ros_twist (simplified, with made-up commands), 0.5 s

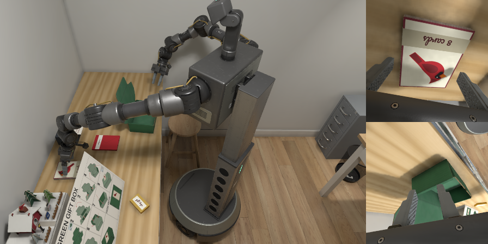R 591 -106 951, -10 56 -82, -99 -17 0, 35. L 544 642 844, 3 26 -97, -67 72 17, 110. Base. Camera -368 899 1976, 41 -58 -71, -78 -62 5

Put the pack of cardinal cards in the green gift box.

right_twist: {linear: {x: 0.000, y: 0.000, z: 0.000}, angular: {x: 0.00, y: 0.00, z: 0.00}}
right_gripper: {position: 0.035}
left_twist: {linear: {x: -0.016, y: 0.017, z: -0.032}, angular: {x: -0.03, y: -0.03, z: 0.00}}
left_gripper: {position: 0.110}
cmd_vel: {linear: {x: 0.000, y: 0.000}, angular: {z: 0.000}}
